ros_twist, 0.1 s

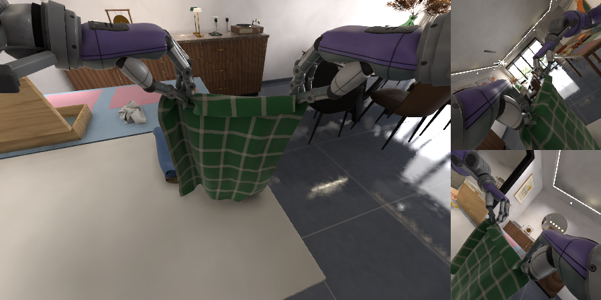R 468 -100 1132, 42 29 -86, 61 61 50, 0, tips 15 46 121, 16 59 125, 4 54 123, -13 53 122. L 468 101 1131, 36 -36 -86, -43 75 -50, 0, tips 17 -45 122, 21 -59 126, 4 -55 125, -13 -52 122. Base. Head 4 42. Camera 187 6 1259, 74 5 -67, 7 -100 0

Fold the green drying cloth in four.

right_twist: {linear: {x: 0.000, y: 0.000, z: 0.000}, angular: {x: 0.00, y: 0.00, z: 0.00}}
right_gripper: {position: 0.000}
right_thumb: {thumb_x: 0.000, thumb_y: 0.000, thumb_z: 0.000}
right_index: {index_x: 0.000, index_y: 0.000, index_z: 0.000}
right_middle: {middle_x: 0.000, middle_y: 0.000, middle_z: 0.000}
right_ring: {ring_x: 0.000, ring_y: 0.000, ring_z: 0.000}
left_twist: {linear: {x: 0.000, y: 0.000, z: 0.000}, angular: {x: 0.00, y: 0.00, z: 0.00}}
left_gripper: {position: 0.000}
left_thumb: {thumb_x: 0.000, thumb_y: 0.000, thumb_z: 0.000}
left_index: {index_x: 0.000, index_y: 0.000, index_z: 0.000}
left_middle: {middle_x: 0.000, middle_y: 0.000, middle_z: 0.000}
left_ring: {ring_x: 0.000, ring_y: 0.000, ring_z: 0.000}
cmd_vel: {linear: {x: 0.000, y: 0.000}, angular: {z: 0.00}}
head: {pan: 0.00, tilt: 0.00}
